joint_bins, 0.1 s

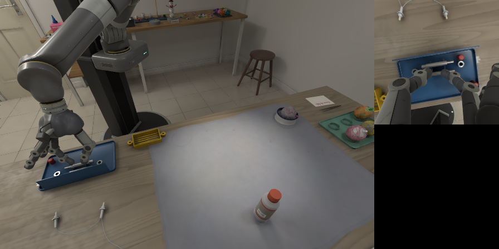R joints 26 57 -63 100 56 59 20, 287 -598 807, 11 -26 -96, -90 -44 2, 20, tips 0 -23 176, 30 124 157, 0 20 178, -30 123 158. Torso joints 656. Base. Camera 770 -785 1273, -27 68 -68, 94 35 -3

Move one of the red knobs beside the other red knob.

131 129 128 125 128 129 129 34 128 128 128 128 128 128 128 128 128 128 128 128 128 128 128 128
